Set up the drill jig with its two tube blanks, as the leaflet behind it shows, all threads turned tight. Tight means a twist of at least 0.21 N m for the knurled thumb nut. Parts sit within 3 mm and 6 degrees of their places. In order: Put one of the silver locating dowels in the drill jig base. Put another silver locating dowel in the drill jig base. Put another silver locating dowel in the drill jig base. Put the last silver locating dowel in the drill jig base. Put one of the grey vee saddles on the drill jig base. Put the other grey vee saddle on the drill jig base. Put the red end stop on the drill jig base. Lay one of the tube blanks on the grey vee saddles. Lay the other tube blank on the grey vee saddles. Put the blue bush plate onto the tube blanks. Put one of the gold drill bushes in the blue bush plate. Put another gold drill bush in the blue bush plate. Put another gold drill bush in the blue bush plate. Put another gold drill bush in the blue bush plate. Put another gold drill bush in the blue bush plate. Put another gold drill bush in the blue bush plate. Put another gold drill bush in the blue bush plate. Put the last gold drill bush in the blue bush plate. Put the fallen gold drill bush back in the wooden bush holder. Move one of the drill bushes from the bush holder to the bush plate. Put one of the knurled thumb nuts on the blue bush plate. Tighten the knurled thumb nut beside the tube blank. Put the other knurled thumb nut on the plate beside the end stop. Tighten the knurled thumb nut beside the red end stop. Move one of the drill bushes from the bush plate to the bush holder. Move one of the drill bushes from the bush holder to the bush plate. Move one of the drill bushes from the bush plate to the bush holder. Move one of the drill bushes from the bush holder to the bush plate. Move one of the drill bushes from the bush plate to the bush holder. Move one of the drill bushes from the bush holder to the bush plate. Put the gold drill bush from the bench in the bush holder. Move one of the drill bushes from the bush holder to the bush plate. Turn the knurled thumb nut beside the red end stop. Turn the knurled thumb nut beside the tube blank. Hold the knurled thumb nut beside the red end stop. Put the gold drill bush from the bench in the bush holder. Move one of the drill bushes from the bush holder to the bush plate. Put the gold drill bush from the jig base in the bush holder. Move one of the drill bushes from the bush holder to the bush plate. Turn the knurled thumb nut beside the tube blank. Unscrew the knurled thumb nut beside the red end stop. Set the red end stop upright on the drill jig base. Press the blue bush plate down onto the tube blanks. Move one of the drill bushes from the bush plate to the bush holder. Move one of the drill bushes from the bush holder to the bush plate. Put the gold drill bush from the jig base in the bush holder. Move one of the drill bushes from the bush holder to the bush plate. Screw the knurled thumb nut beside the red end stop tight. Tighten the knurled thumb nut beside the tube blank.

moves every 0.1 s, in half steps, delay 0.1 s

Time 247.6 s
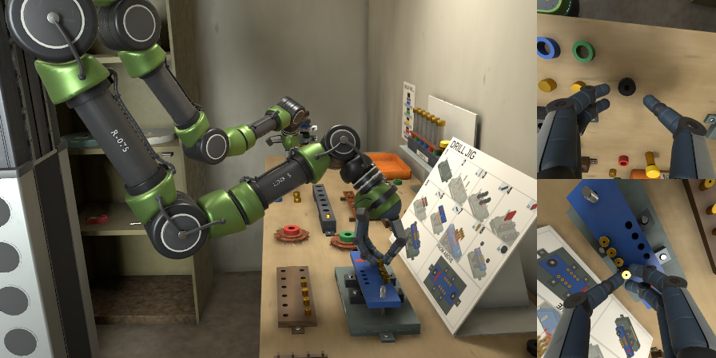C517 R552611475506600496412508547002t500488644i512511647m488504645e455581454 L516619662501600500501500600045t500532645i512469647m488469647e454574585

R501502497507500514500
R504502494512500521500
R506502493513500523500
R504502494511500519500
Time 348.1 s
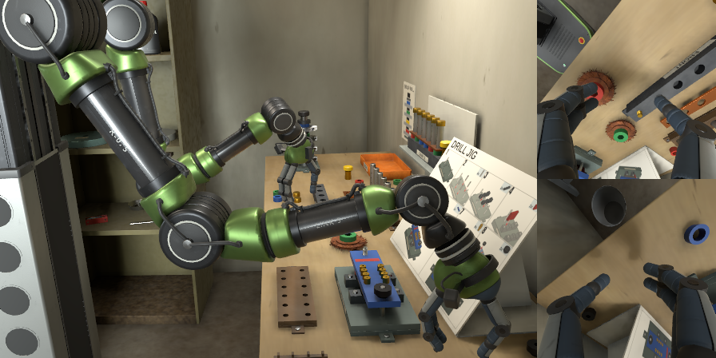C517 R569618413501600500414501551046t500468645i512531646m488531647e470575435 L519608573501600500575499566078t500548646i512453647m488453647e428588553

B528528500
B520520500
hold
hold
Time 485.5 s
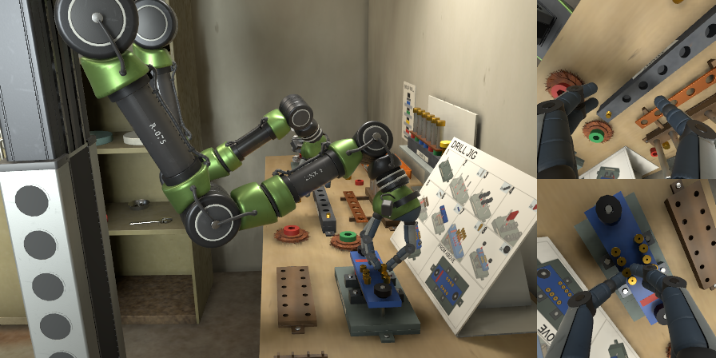C517 R553612471480596482410489541013t500491646i512513648m488529646e469580464 L530608585500600500575500566078t500548646i512453647m488453647e438588564

R494502501496500482500
R491500500496500482500
hold
hold
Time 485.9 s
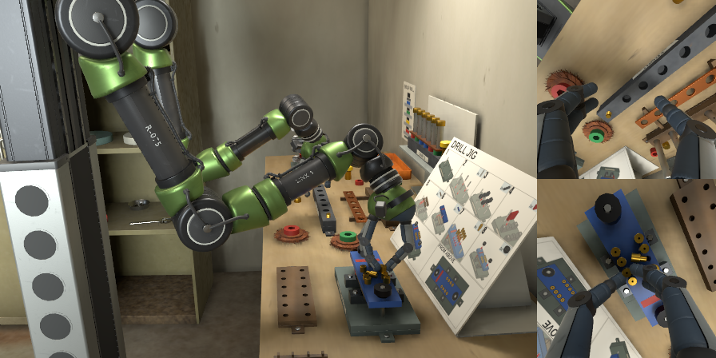C517 R553612471488597480409498541013t500491646i512513648m488529646e465582463 L530608585500600500575500566078t500548646i512453647m488453647e438588564

hold
hold
hold
Rt500497499i500503500m500502500
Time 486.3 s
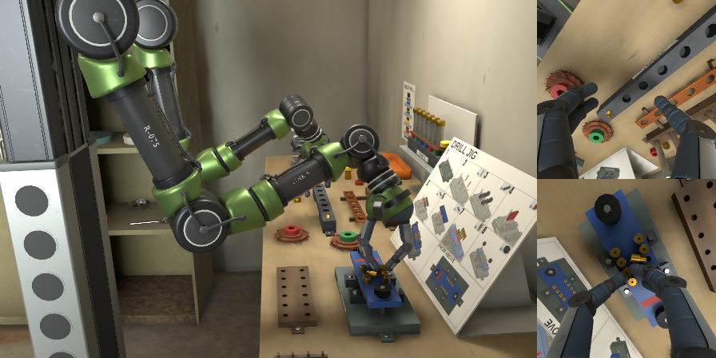C517 R553613471490597479409499541013t500491646i512513648m488529646e464583463 L530609585500600500575500566078t500548646i512453647m488453647e438588564

hold
Rt500497499
Rt500497499i500503499
Rt500495500
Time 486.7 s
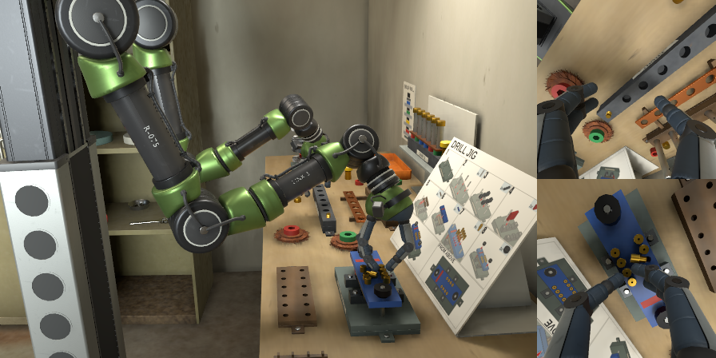C517 R553613471490597479409499541018t500488644i512515648m488531646e464583463 L530608585500600500575500566078t500548646i512453647m488453647e438588564

Rt500495501
Ri500503500
hold
hold
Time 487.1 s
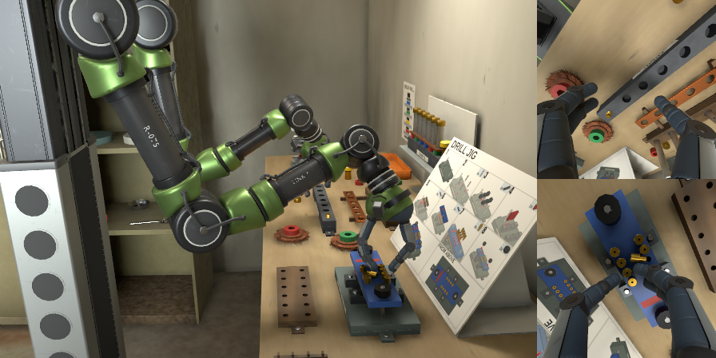C517 R553613471490597479409499541024t500483645i512518647m488531646e464583463 L530609585500600500575500566078t500548646i512453647m488453647e438588564

hold
hold
R498490501
R498482501
R498476501
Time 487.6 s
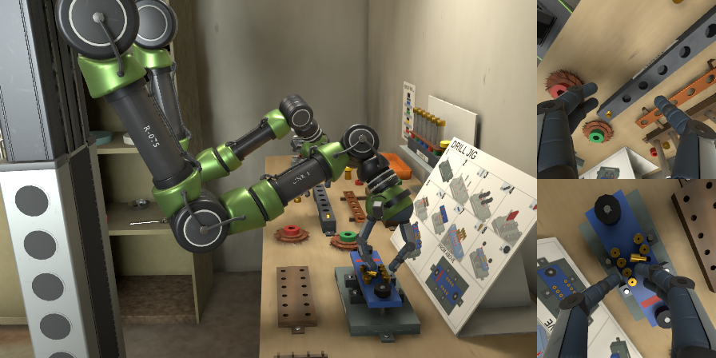C517 R553612471490597479409499541025t500483645i512520647m488531646e464583463 L530608585500600500575500566078t500548646i512453647m488453647e438588564

R497472499
R497472499
R499472498
R499480498
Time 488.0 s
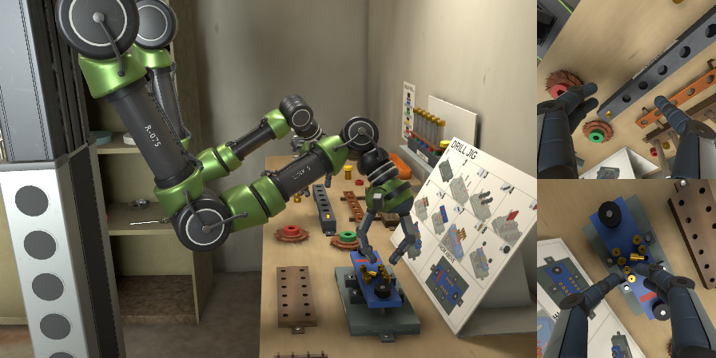C517 R553608471490597479409499541025t500483645i512520647m488531646e465582464 L530608585500600500575500566078t500548646i512453647m488453647e438588564

hold
R497494499
hold
hold
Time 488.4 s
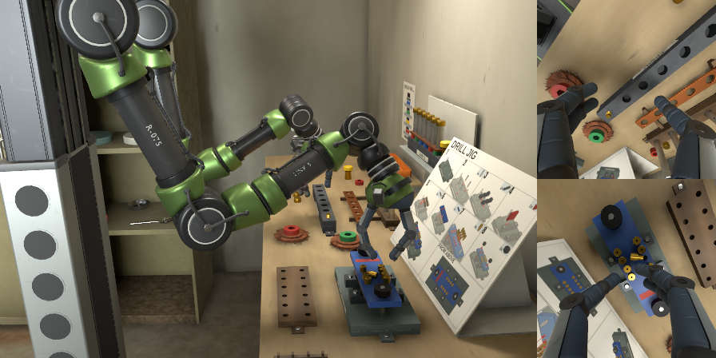C517 R553606471490597479409499541025t500483645i512520647m488531646e465582464 L530608585500600500575500566078t500548646i512453647m488453647e438588564

hold
Ri500503499m500497500
Ri500505501m500497501
Ri500505501
Ri500506501m500497500
Rm500496500
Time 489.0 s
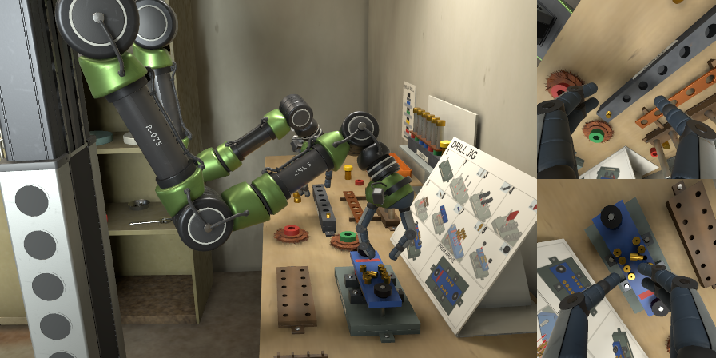C517 R553606471490597479409499541026t500483645i512524648m488528647e465582464 L530608585500600500575500566078t500548646i512453647m488453647e438588564

Ri500504500m500496500
Ri500504500m500496500
Ri500504500m500496500
Ri500504500m500496499
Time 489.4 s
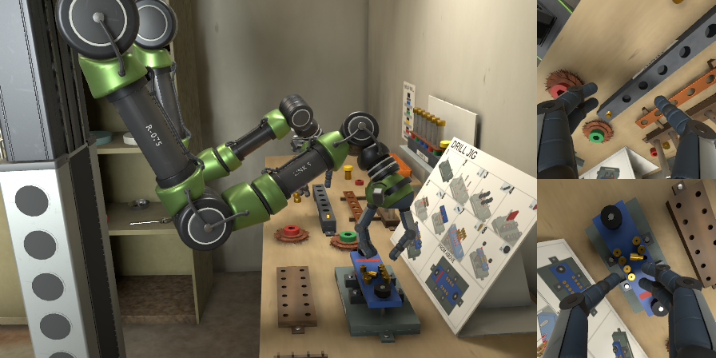C517 R553606471490597479409499541027t500483645i512529648m488523647e465582464 L530608585500600500575500566078t500548646i512453647m488453647e438588564

Ri500504500
Ri500504500m500498500
Ri500504500
Ri500504500
Ri500504500
